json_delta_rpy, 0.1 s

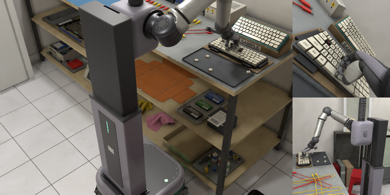R 539 -132 27, 1 0 -100, 100 -5 1, 0, tips 14 31 89, 16 47 90, 5 36 62, -8 34 56. Base. Camera -784 -1043 976, 50 60 -62, 75 -66 -4

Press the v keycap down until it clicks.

{"arm": {"position": {"x": -0.1, "y": -0.2, "z": -1.8}, "middle": {"middle_x": -0.1, "middle_y": -0.2, "middle_z": -1.7}}}
